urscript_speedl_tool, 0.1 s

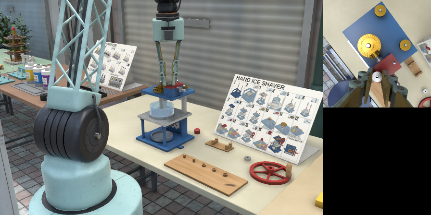R 20 375 1355, 0 100 0, 100 0 3, 22. Base. Camera 686, -1 35 94, 100 3 0

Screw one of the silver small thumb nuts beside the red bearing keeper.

speedl(in_tool([-0.001, -0.004, 0.001, 0.00, -0.01, 0.67]), a=5)
rq_move(208)
set_base([0.000, 0.000, 0.00])
